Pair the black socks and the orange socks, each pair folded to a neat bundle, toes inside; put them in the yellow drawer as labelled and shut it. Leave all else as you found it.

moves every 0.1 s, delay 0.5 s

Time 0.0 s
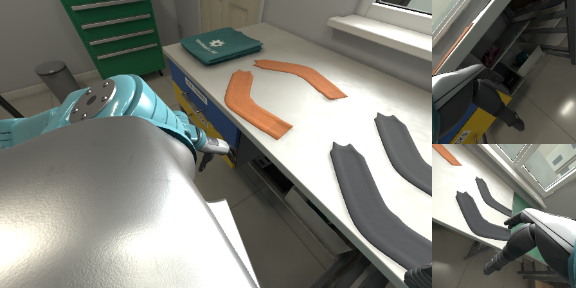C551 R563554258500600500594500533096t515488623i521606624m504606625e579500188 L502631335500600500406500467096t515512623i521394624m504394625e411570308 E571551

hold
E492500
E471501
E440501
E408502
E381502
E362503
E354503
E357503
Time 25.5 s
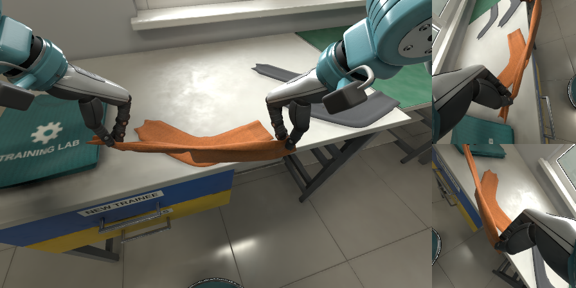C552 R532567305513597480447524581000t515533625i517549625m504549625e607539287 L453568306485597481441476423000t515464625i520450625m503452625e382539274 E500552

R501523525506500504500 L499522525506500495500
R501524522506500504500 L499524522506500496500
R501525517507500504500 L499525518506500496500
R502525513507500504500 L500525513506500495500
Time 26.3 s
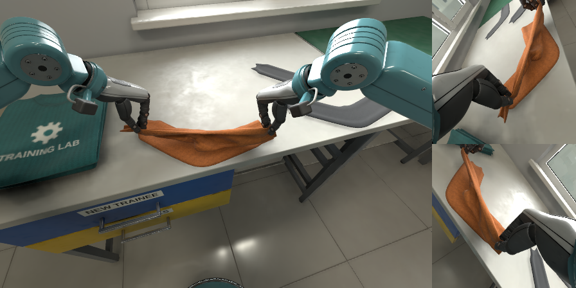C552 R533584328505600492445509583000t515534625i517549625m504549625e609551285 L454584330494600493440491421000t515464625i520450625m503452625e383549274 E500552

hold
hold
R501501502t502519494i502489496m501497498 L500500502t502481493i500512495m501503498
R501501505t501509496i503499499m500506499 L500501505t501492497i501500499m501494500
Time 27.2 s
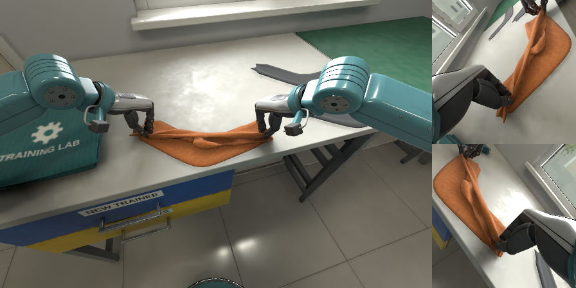C552 R533593333500600500445500584000t515534625i517549625m504549625e611557281 L454593334500600500440500420000t515464625i520450625m503452625e382554271 E500552

R501495517 L500495517
R500497510501500500500t500501500 L500496510
R500499504
L500500500
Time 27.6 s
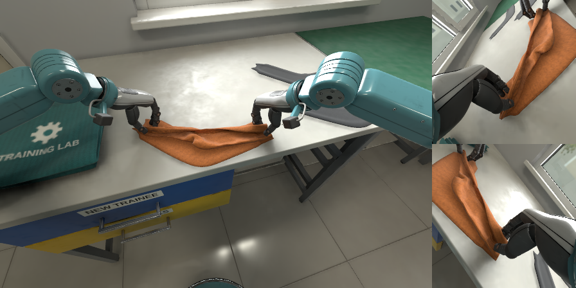C552 R533593338500600499445500584022t515528624i520565626m504566625e609556282 L454593339500600499440500420021t515472624i521436626m504436625e384554274 E500552

hold
hold
hold
R500488498500491501500t500497500i500503500m500503500 L499488499501510499500t500504500i500496500m500496500
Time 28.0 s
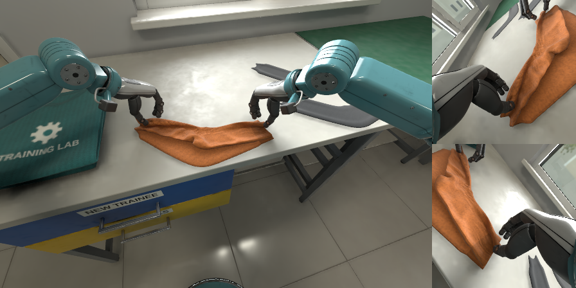C552 R533591344500600500445500584027t515526625i521568625m504568625e607556285 L454591345500600499439500420027t515474624i521432625m505433625e387554277 E500552

R501477497500480501500t500491500i500508500m500509500 L498477498501520499500t500509500i500491500m500490500
R502480496500471502500t500486500i500513500m500513500 L498480498500529498500t500514500i500486500m500486500
R501491496500465502500t500483500i500516500m500516500 L498492497500535498500t500517500i500484500m500483500
R501499496501462503500t500482500i500517500m500517500 L497499497500538498500t500518500i500483500m500483500
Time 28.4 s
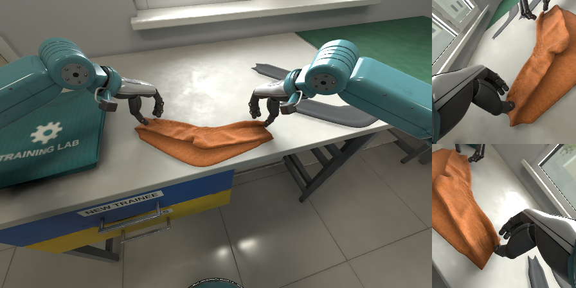C552 R533591344500600500445500584026t515526624i521568625m504568625e607556285 L454591345500600500440500420027t515474624i521432625m505433625e387554277 E500552

R501500495501462503500t500482500i500517500m500517500 L496500497500538497500t500517500i500484500m500484500
R502501494501462503500 L497500497501538497500e519499516
R502503495501462502500 L497503496501539498500i500495500
R502505495501462502500 L497505497501538498500
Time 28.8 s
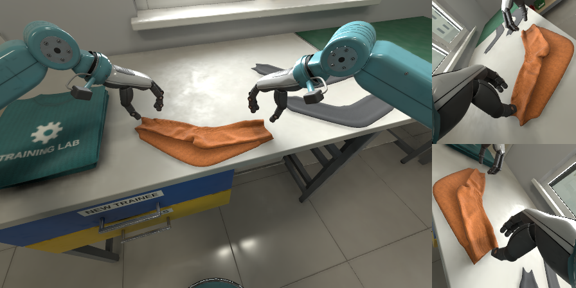C552 R533585343498600500422499562047t515516625i521578625m504579625e608553285 L453585345502600500417502444049t515485624i521421625m505421625e387552278 E500552

R501507495501463502500 L498507498500537498500
R501509497501470502500 L498509498500530498500
R501510499500478501500 L499510499501521499500
R500507500500488500500 L499507500501511500500
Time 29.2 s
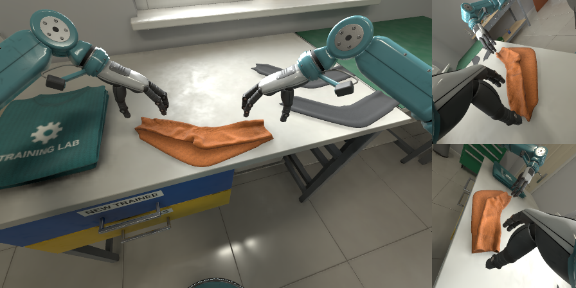C552 R534585341494600499401494511086t515496625i521597625m504597626e604555287 L452585343506600499400506496086t515504624i521402625m504403625e393553284 E500552

L500503500
hold
L500500500500500500500
hold
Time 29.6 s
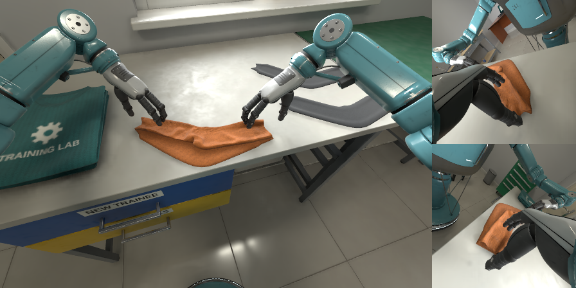C552 R534588339492600497407491464088t515495625i521598625m504598626e594556293 L451588342508600496410509543088t515505624i521401625m504402625e405553292 E500552

hold
hold
hold
hold
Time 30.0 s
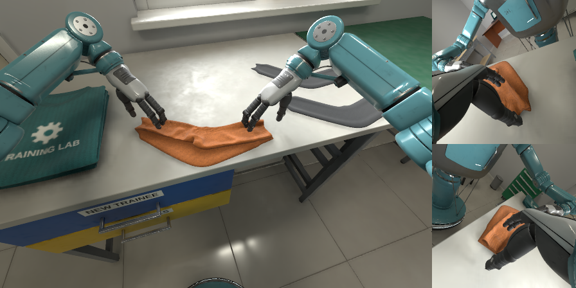C552 R534590339492600496410491457088t515495625i521598625m504598626e591556294 L451589342508600496413509549088t515505624i521401625m504402625e408553293 E500552

R501501500
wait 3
R491497497500513500500t500505500i500494500m500495500e513501494
R481495493500527500500t500511500i500488500m500489500e523503488
R476494490500535500500t500511500i500488500m500488500
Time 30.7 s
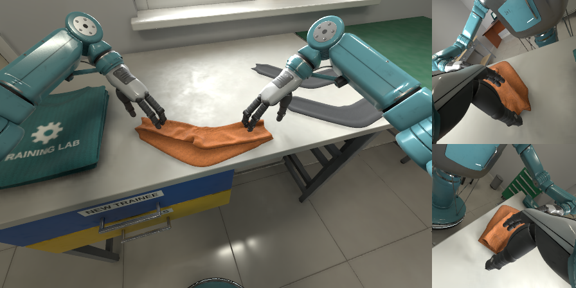C552 R535590339492600496410491457088t515495625i521598625m504598626e591556294 L451590342508600496413509549088t515505624i521401625m504402625e408553293 E500552

R474494490500539500500t500510500i500488500m500488500
R473496489500541500500t500510500i500495500m500489500
R472497489500541500500t500509500i500495500m500495500
R470498488500540500500t500498500i500499500m500499500
R468499487500541500500t500502500i500494500m500498500
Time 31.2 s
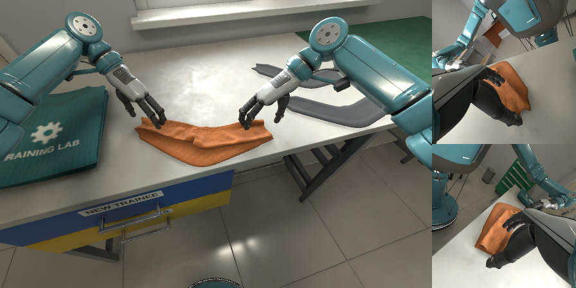C552 R531589338492600498404492475076t515500625i521591625m504593626e596556292 L451589342508600496413509549088t515505624i521401625m504402625e408553293 E500552

R466501487500541501500t500501500i500498500
R466503488500541501500t500504500i500498500
R467504489500541501500i500498500m500498500
R469504490500538500500t500508499i500494499m500497499
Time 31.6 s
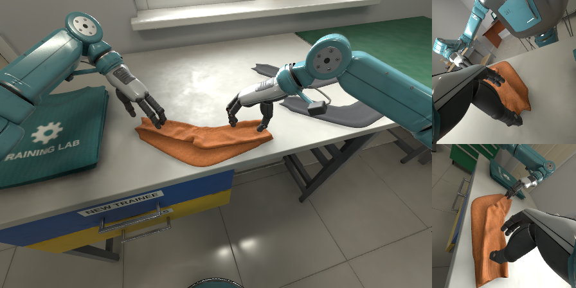C552 R520587334494600502406493532052t515513625i521581625m504579626e603556287 L451590342508600496413509549088t515505624i521401625m504402625e408553293 E500552

R477504492500529500500t500501500i500501500m500501500
R485503495501518500500m500501500
R493502498501509500500
R498501499t500499500i500501500
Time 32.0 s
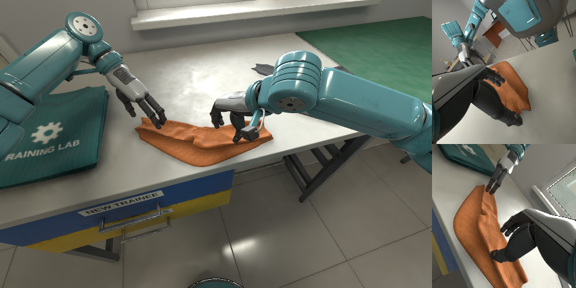C552 R506588328496600505440493579048t515514625i521577625m504577626e593557293 L451590342508600496413509549088t515505624i521401625m504402625e408553293 E500552

hold
hold
R499508501t500504500i500497500m500497500
R498515501t500506500i500495500m500495500e501504499
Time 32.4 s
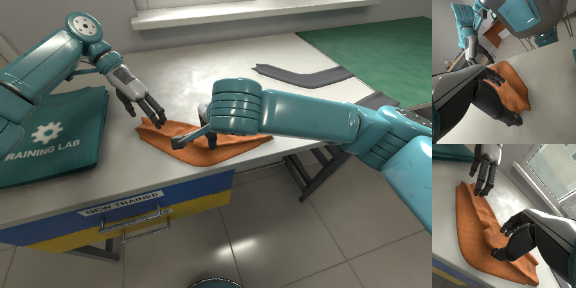C552 R496589325498600507478493597044t515517625i521576625m504577625e574560298 L451590342508600496413509549088t515505624i521401625m504402625e408553293 E500552

R498514501t500506500i500495500m500495500
R499508501t500506500i500495500m500495500
R500504500t500505500i500495500m500495500
Rt500505500i500495500m500495500
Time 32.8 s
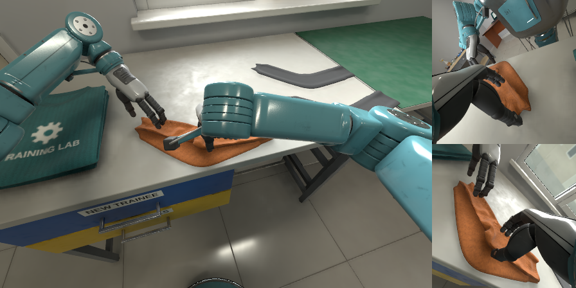C552 R495589324498600508481492598046t515516625i521577625m504577625e572560299 L451589342508600496413509549088t515505624i521401625m504402625e408553293 E500552

Rt500505500i500495500m500495500
Rt500506500i500495500m500495500
Rt500506500i500495500m500495500
Rt500506500i500495500m500495500
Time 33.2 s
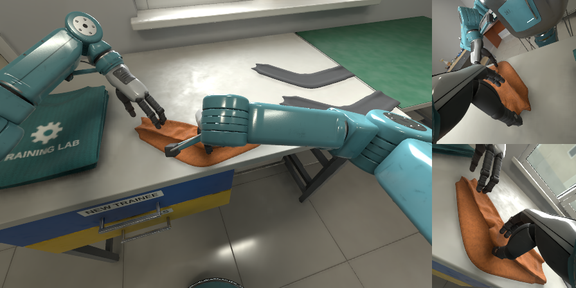C552 R494594325499600507481492598034t515523625i521572625m504571625e572562298 L451589342508600496413509549088t515505624i521401625m504402625e408553293 E500552

Rt500506500i500495500m500495500
Rt500506500i500495500m500495500
Rt500506500i500495500m500495500
Rt500506500i500495500m500495500
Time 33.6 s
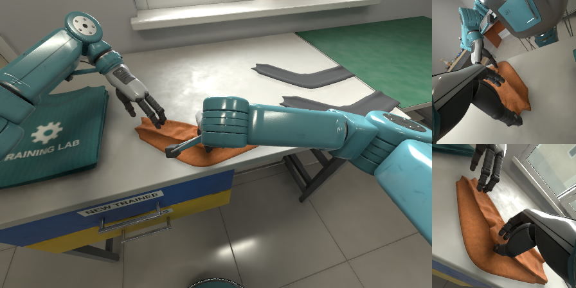C552 R495595325499600507481492598021t515529625i521565625m504565625e572562298 L451589342508600496413509549088t515505624i521401625m504402625e408553293 E500552

Rt499507500i500494500m500494500
Rt500507499i500494499m500494499
Rt500507499i500493499m500494499
Rt500503498i500492498m500493499
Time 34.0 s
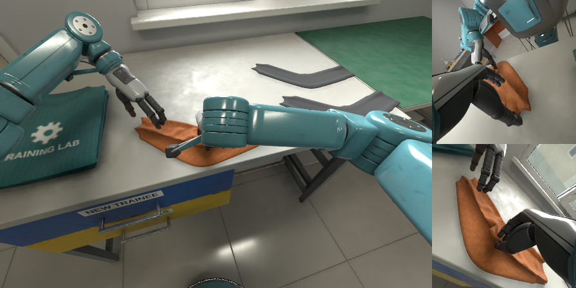C552 R495594325499600507481492598007t516536625i521559626m504558626e572562298 L451589342508600496413509549088t515505624i521401625m504402625e408553293 E500552

Rt500511497i499492498m500494498
Rt501521493i498487495m501492496
R500497498t502527491i498485494m501492495
R500495497
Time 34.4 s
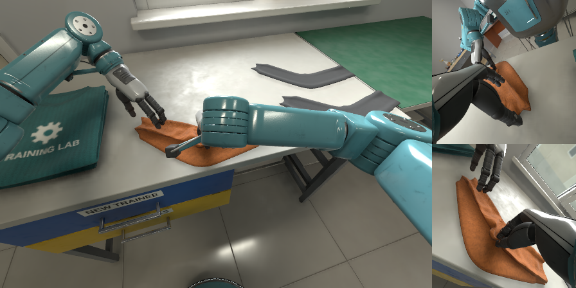C552 R495594325499600507481492598000t515540626i522555626m504554626e572562298 L451589342508600496413509549088t515505624i521401625m504402625e408553293 E500552

R500494496m501492496
R500494496t501525491
R500496497
hold
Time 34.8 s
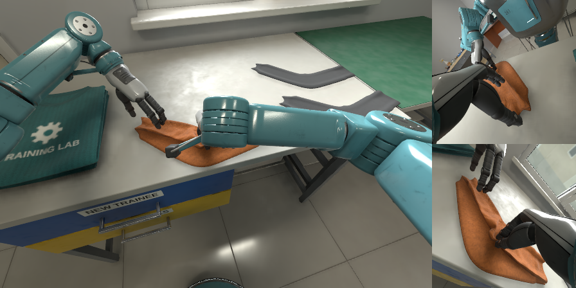C552 R495594325499600507481492598000t515539626i522553626m504551626e572562298 L451589342508600496413509549088t515505624i521401625m504402625e408553293 E500552

hold
Rm500494497
R500500499
R500499494
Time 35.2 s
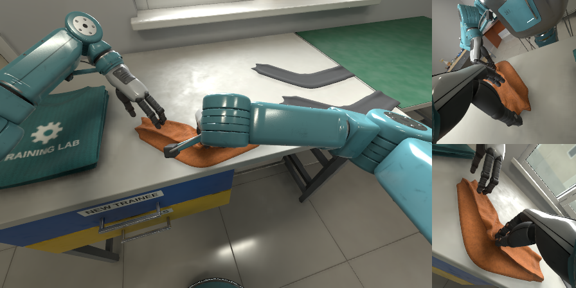C552 R495592323498600508481492598000t517541626i526553627m504547625e572561298 L451589342508600496413509549088t515505624i521401625m504402625e408552293 E500552

R499498488i494483493
R499500485
R499502485
R499504487
R499505490499500500500
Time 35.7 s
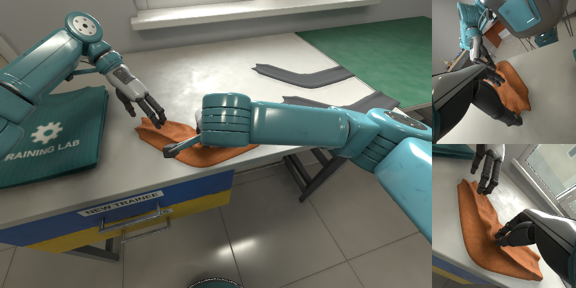C552 R495592323498600507481492598000t516542626i526553627m503546624e572561298 L451589342508600496413509549088t515505624i521401625m504402625e408552293 E500552

R499504494
hold
R500500500
hold
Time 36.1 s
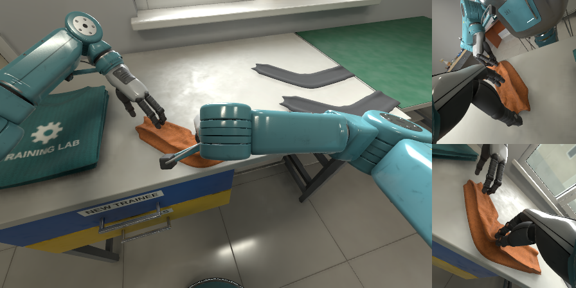C552 R494592317498600508481492598000t516542626i526553627m503546624e571562298 L451589342508600496413509549088t515505624i521401625m504402625e408553293 E500552

hold
hold
R500500499t501521492i494485494m501497498
R501501497t500508497i495495498m500506501
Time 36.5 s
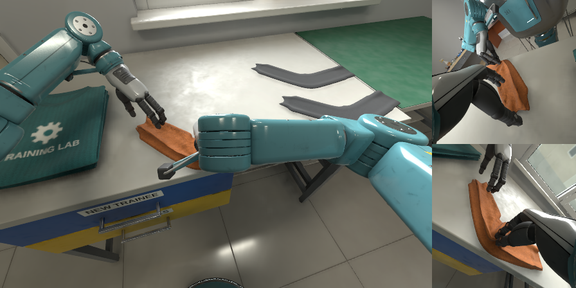C552 R494593314498600507481493598000t516542626i526553627m503546624e570564298 L451589342508600496413509549088t515505624i521401625m504402625e408553293 E500552

R501502495t499491499i496507499m501516501
R501501493t500486499i497514500m500516501
R502500491t501483499i498516500m501514500e500495502
R502499491i499510499m501510500e501491503
R502497491t500495500i499502499m501505500e500490503
R502496491t500499500m500501500e500491503
R501497494i500499500
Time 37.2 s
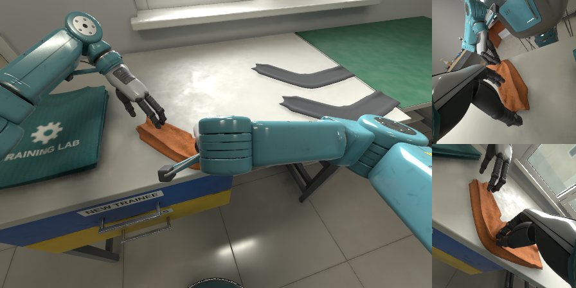C552 R494594313498600507481493598000t514542625i523555626m503553625e570564298 L451589342508600496413509549088t515505624i521401625m504402625e408553293 E500552

hold
hold
hold
R503487504500489500500t500494500i500506500m500506500
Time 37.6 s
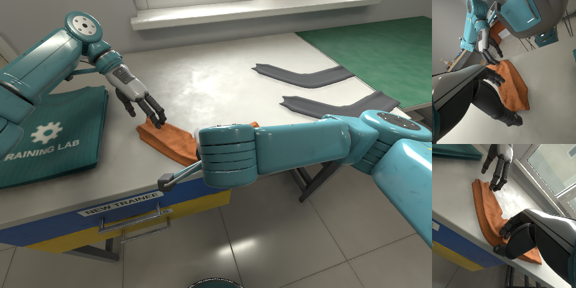C552 R495593309498600507481493598027t515526624i521569625m504568625e571561298 L451589342508600496413509549088t515505624i521401625m504402625e408552293 E500552

R508476510500477500500t500489500i500511500m500512500
R519479517500467500500t500484500i500516500m500516500
R528490523500462500500t500483500i500517500m500517500
R533497527500461501500t500482500i500517500m500517500
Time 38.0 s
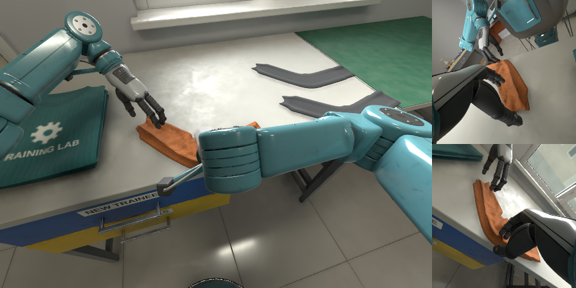C552 R495592308498600507481493598026t515526624i521568625m504567625e571560299 L451589342508600496413509549088t515505624i521401625m504402625e408552293 E500552

R534500527499461501500t500485500i500514500m500514500e550491474
R533501527500462501500e535487480
R532500527501464501500
R532501527500465501500 L500501500
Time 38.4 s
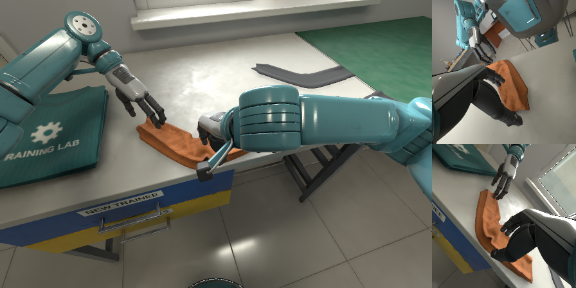C552 R501585313497600506447493585053t515513624i521582626m504582625e583555297 L451589342508600496413509549088t515505624i521401625m504402625e408552293 E500552

R531501527500463501500
R528503524500461501500
R523507519501460501500
R517510513501463501500
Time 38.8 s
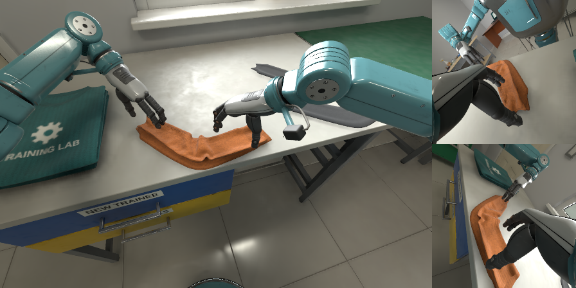C552 R515585325494600503410493543087t515495625i521598626m504598625e604551288 L451589342508600496413509549088t515505624i521401625m504402625e408552293 E500552

R508511506500471500500
R502509502500481499500
R500505500501491499500
hold
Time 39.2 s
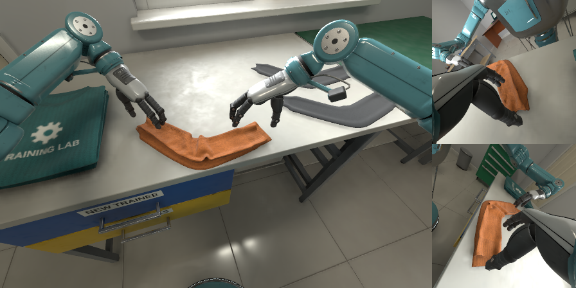C552 R527586335491600499401491491088t515495624i521599626m504598625e603552289 L451589342508600496413509549088t515505624i521401625m504402625e408553293 E500552

R500500500500500499500
hold
hold
R503510498500499500500t500505500i500496500m500495500 L503509499500503500500t500494500i500506500m500506500
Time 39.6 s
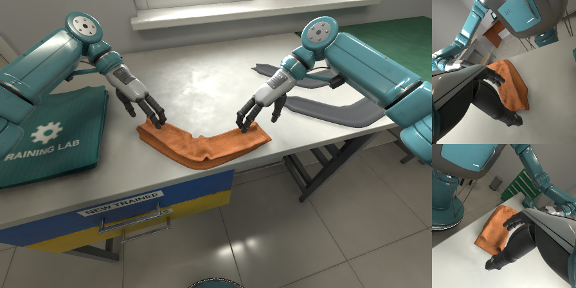C552 R530589338491600496411490456088t515495624i521599626m504598625e592553295 L451589342508600496413509549088t515505624i521401625m504402625e408553293 E500552

R506518497500498500500 L505518498500506500500
R505517498i500496500m500495500 L504518499500505500500t500495500i500505500m500505500
R502510499t500504500i500496500m500495500 L502510500t500495500i500506500m500505500
R499505498t500504500m500495500 L502504499500501500500t500495500i500506500m500505500
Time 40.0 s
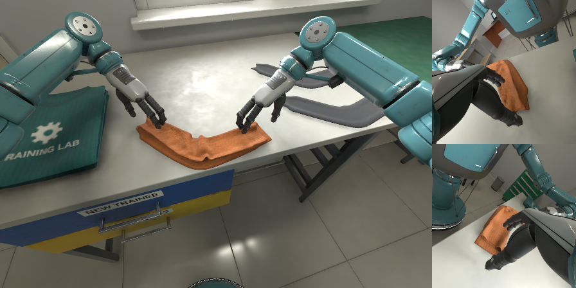C552 R530590338492600496411491455088t515495624i521599626m504598625e591553295 L451589342508600496413509549088t515505624i521401625m504402625e408553293 E500552

R498503498t500504500i500497500m500495500 L503502498t500495500i500506500m500505500
R497503498t500505500i500496500m500495500e501498500 L503502498t500495500i500506500m500505500
R496502498t501506500m500495500 L503502498t500494500i500506500m500505500
R496502498i500496500m500495500 L503502498t500494500i500505500m500505500
